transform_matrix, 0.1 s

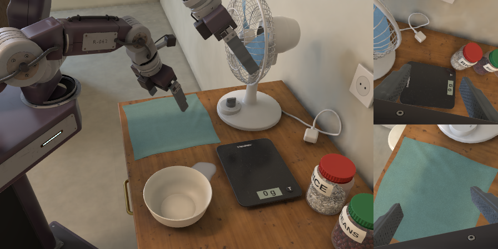R 253 420 120, 6 40 -91, 99 -14 0, 110. L 479 409 319, 53 28 -80, 63 -76 15, 80. Camera 729 -243 711, -40 65 -65, 85 53 0
right matrix: 0.126 0.990 0.058 0.253 0.905 -0.139 0.403 0.420 0.407 0.001 -0.913 0.120; gripper: 0.110
left matrix: 0.562 0.635 0.530 0.479 0.589 -0.757 0.282 0.409 0.581 0.154 -0.799 0.319; gripper: 0.080

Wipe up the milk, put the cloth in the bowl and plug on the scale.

right matrix: 0.126 0.990 0.057 0.253 0.905 -0.139 0.402 0.420 0.406 0.001 -0.914 0.099
left matrix: 0.562 0.635 0.530 0.479 0.589 -0.757 0.282 0.409 0.580 0.154 -0.800 0.297
